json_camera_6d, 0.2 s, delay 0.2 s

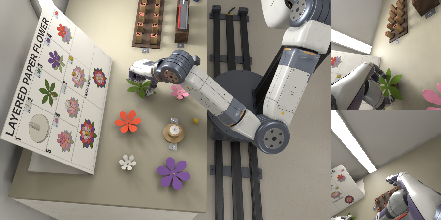R 21 -461 914, -43 87 21, -74 -48 47, 96, tips 15 -12 123, 21 106 124, 4 106 125, -13 107 122, -28 104 102. L -79 -79 965, -32 60 74, 59 73 -34, 32, tips 15 -15 124, 15 -80 125, 6 -44 70, -10 -41 62, -22 -40 56. Camera 856, 4 -46 -89
{"right": {"position": [0.021, -0.461, 0.914], "rotation": [-0.515, -0.045, -0.856, -0.740, -0.482, 0.470], "gripper": 0.096, "thumb": [0.015, -0.012, 0.123], "index": [0.021, 0.106, 0.124], "middle": [0.004, 0.106, 0.125], "ring": [-0.013, 0.107, 0.122], "little": [-0.028, 0.104, 0.102]}, "left": {"position": [-0.079, -0.079, 0.965], "rotation": [0.747, -0.322, 0.582, 0.585, 0.734, -0.345], "gripper": 0.032, "thumb": [0.015, -0.015, 0.124], "index": [0.015, -0.080, 0.125], "middle": [0.006, -0.044, 0.070], "ring": [-0.010, -0.041, 0.062], "little": [-0.022, -0.040, 0.056]}}

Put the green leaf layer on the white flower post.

{"right": {"position": [0.021, -0.461, 0.914], "rotation": [-0.514, -0.044, -0.856, -0.740, -0.482, 0.469], "gripper": 0.096, "thumb": [0.015, -0.012, 0.123], "index": [0.021, 0.106, 0.124], "middle": [0.004, 0.106, 0.125], "ring": [-0.013, 0.107, 0.122], "little": [-0.028, 0.104, 0.102]}, "left": {"position": [-0.078, -0.082, 0.960], "rotation": [0.747, -0.322, 0.582, 0.585, 0.734, -0.345], "gripper": 0.030, "thumb": [0.015, -0.016, 0.124], "index": [0.015, -0.078, 0.125], "middle": [0.006, -0.044, 0.071], "ring": [-0.010, -0.041, 0.063], "little": [-0.021, -0.040, 0.057]}}
